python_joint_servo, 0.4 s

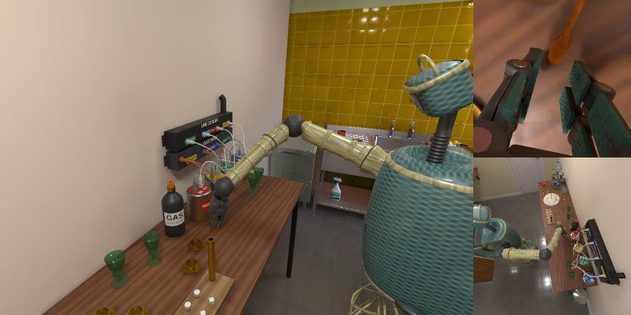R joints 108 20 53 92 -92 -60 -54, 848 -42 54, 28 -11 -95, -78 -60 -16, 30. Torso joints 685. Base. Camera 335 908 804, 36 -86 -35, -92 -39 1
arm.servo_j([1.878, 0.350, 0.932, 1.603, -1.611, -1.044, -0.951])
arm.gripper.move(0.030)
torso.move(0.685)
base.move(0.000, 0.000, 0.000)

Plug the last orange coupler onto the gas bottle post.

arm.servo_j([1.862, 0.354, 0.917, 1.579, -1.618, -1.021, -0.971])
